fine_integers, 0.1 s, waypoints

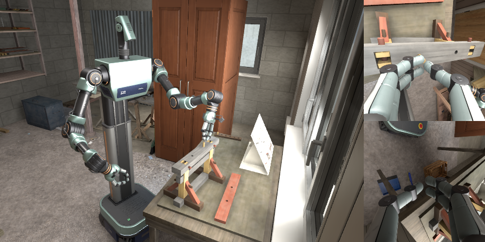R 418 -288 89, -2 62 -79, -15 78 61, 3, tips 0 -11 146, 12 10 147, -12 9 147. L 660 92 312, 10 -40 -91, 15 -90 41, 0, tips 0 7 144, 12 -8 146, -12 -8 146. Base. Camera 1362 -841 915, -63 67 -40, 72 70 3
41813,-28785,8885,-2266,29309,10141,311,0,-1073,14555,1151,956,14671,-1151,940,14670,66049,9247,31182,27104,2286,954,0,0,729,14431,1152,-815,14565,-1152,-789,14557,0,0,0

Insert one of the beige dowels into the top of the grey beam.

41834,-28740,8883,-2203,29297,10259,312,0,-1050,14587,1152,959,14671,-1151,971,14683,65914,9674,31182,25654,2134,1065,303,0,1090,14585,1152,-935,14699,-1152,-1022,14692,24,56,1
